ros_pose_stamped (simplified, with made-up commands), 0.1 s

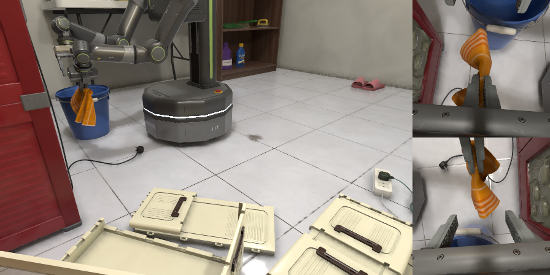R 558 -109 404, 0 26 -97, 100 0 0, 76. L 555 -10 345, 0 -58 -82, -100 0 0, 6. Camera 820 1244 634, -55 -72 -42, -79 61 -1
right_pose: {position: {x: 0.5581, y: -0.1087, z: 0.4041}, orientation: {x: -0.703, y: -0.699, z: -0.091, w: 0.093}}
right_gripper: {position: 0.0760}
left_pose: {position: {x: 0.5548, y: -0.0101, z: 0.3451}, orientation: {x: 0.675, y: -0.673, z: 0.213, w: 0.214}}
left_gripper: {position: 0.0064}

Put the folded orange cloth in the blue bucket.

right_pose: {position: {x: 0.5581, y: -0.1084, z: 0.4041}, orientation: {x: -0.703, y: -0.699, z: -0.091, w: 0.093}}
left_pose: {position: {x: 0.5549, y: -0.0118, z: 0.3449}, orientation: {x: 0.675, y: -0.673, z: 0.214, w: 0.214}}
left_gripper: {position: 0.0050}
